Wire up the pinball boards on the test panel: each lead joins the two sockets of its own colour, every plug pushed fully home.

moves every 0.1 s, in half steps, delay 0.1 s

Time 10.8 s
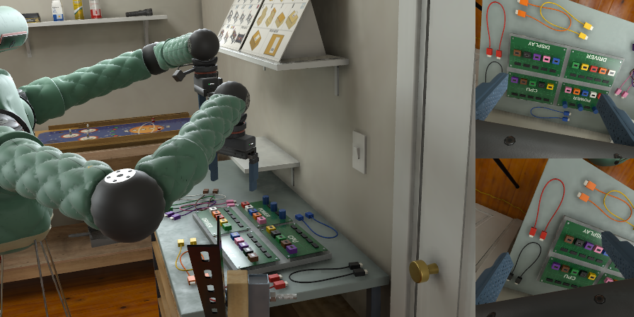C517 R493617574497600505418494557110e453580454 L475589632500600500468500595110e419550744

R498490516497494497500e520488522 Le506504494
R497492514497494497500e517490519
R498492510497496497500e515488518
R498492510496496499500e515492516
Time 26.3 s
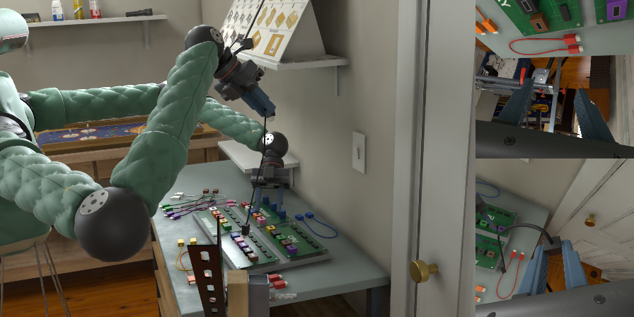C517 R517569564563575520566462436019e447586448 L515651611486571431598500481051e431583733

hold
hold
hold
hold
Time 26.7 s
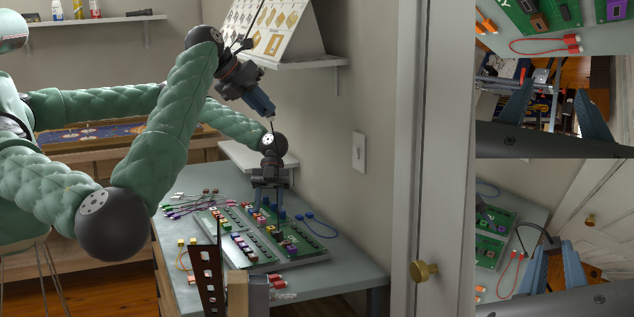C517 R517569564563575520566462436019e447586448 L515651611486571431598500481051e431583733

hold
hold
hold
hold
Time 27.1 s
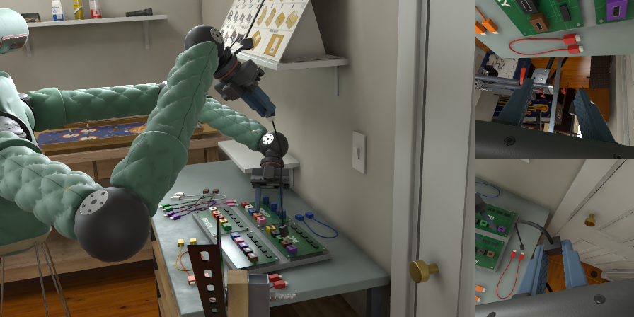C517 R517569564563575520566462436019e447586448 L515651611486571431598500481051e431583733

hold
hold
hold
hold
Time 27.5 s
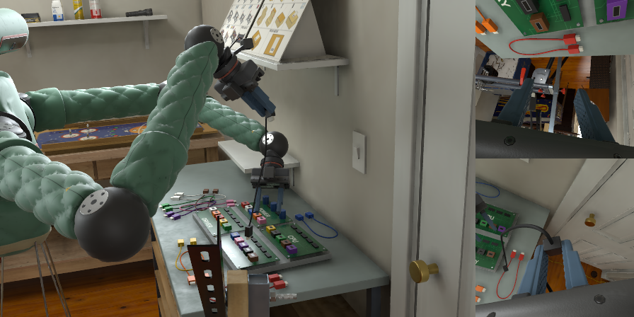C517 R517569564563575520566462436019e447586448 L515651611486571431598500481051e431583733

hold
hold
hold
hold
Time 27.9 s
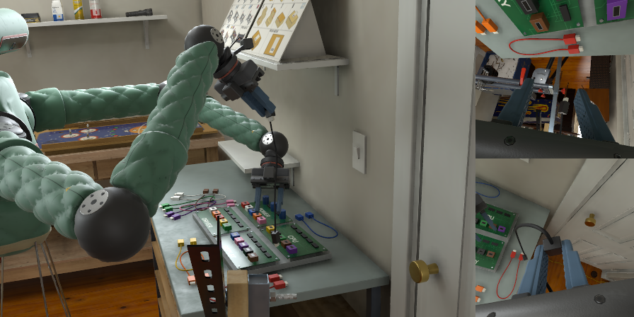C517 R517569564563575520566462436019e447586448 L515651611486571431598500481051e431583733

hold
hold
hold
hold
